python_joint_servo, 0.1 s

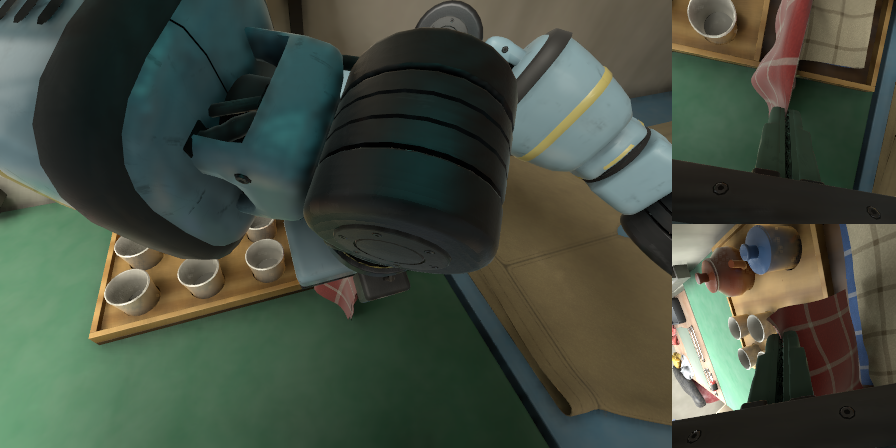R joints 110 26 -63 87 98 -69 49, 593 -6 926, 7 72 -69, 13 -69 -71, 2. L joints 139 5 -86 117 84 -98 122, 403 -38 927, 40 3 -91, 18 -98 5, 2. Torso joints 297. Base. Head -5 49. Camera 225 -6 1194, 65 -5 -76, -8 -100 0
right.servo_j([1.926, 0.462, -1.092, 1.512, 1.718, -1.208, 0.848])
right.gripper.move(0.002)
left.servo_j([2.433, 0.094, -1.508, 2.035, 1.469, -1.704, 2.121])
left.gripper.move(0.002)
torso.move(0.297)
base.move(0.000, 0.000, 0.000)
head.move(-0.081, 0.860)

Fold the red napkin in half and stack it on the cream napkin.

right.servo_j([1.925, 0.462, -1.091, 1.512, 1.717, -1.207, 0.848])
right.gripper.move(0.004)
left.gripper.move(0.000)
head.move(-0.079, 0.859)
